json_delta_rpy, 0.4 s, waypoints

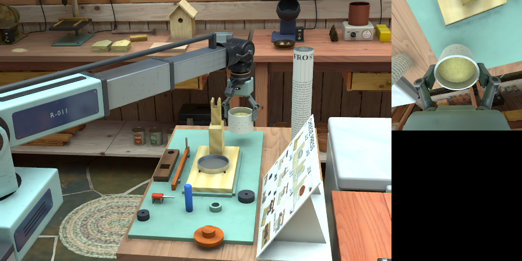R 776 -488 805, 0 0 -100, 26 97 0, 83. Base. Camera -827 -622 1487, 90 16 -41, 16 -99 -5

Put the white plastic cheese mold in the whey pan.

{"arm": {"position": {"x": -51.6, "y": -11.2, "z": 96.0}, "grip": 0.79}}
